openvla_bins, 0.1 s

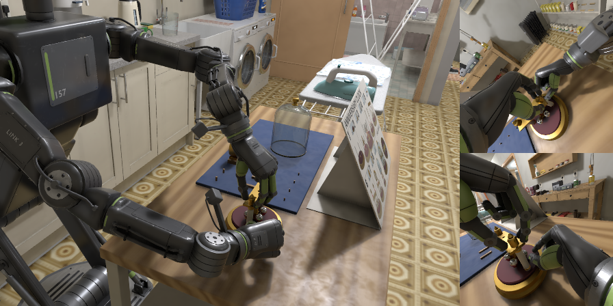R 78 169 863, 7 8 99, 99 -14 -6, 0, tips 18 38 124, 16 57 126, 6 44 75, -10 40 66, -21 39 59. L 50 101 837, -6 87 48, -79 -34 51, 19, tips 15 -30 125, 23 -65 126, 6 -64 125, -10 -40 63, -21 -38 58. Base. Camera 596, 6 -88 -47

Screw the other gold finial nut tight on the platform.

128 128 128 128 128 128 21 128 128 128 128 128 128 128 128 128 128 128 128 128 128 128 128 128 128 130 94 109 50 128 128 128 128 128 128 128 128 128 128 128 129 128 128 128 128 128 128
